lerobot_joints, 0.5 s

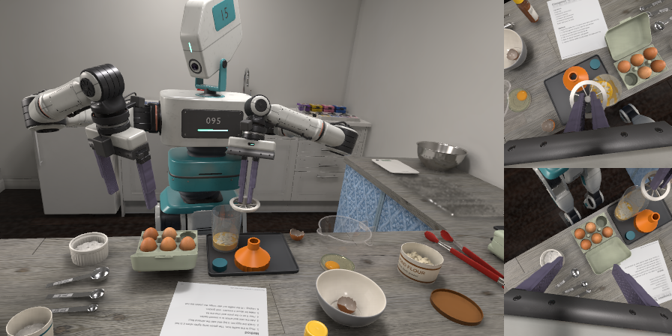R joints 102 45 -79 83 -70 111 -90, 464 -242 209, -15 15 -98, 71 71 -1, 113. L joints 89 29 -69 123 -99 100 65, 403 52 154, 31 -14 -94, -43 -90 0, 12. Torso joints 339. Base. Camera 1180 -193 537, -89 30 -34, 28 96 8
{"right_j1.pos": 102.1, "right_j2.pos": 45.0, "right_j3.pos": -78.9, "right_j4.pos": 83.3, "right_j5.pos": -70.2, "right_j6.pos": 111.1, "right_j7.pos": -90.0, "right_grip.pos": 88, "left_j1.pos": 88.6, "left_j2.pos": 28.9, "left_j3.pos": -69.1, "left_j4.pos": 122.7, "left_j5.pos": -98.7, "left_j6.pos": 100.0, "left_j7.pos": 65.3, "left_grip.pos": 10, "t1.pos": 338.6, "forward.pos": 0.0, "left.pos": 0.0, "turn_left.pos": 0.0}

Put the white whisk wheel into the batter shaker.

{"right_j1.pos": 102.1, "right_j2.pos": 44.9, "right_j3.pos": -78.9, "right_j4.pos": 83.2, "right_j5.pos": -70.2, "right_j6.pos": 111.1, "right_j7.pos": -90.0, "right_grip.pos": 88, "left_j1.pos": 88.7, "left_j2.pos": 20.1, "left_j3.pos": -72.3, "left_j4.pos": 119.0, "left_j5.pos": -102.0, "left_j6.pos": 99.5, "left_j7.pos": 70.1, "left_grip.pos": 0, "t1.pos": 338.6, "forward.pos": 0.0, "left.pos": 0.0, "turn_left.pos": 0.0}
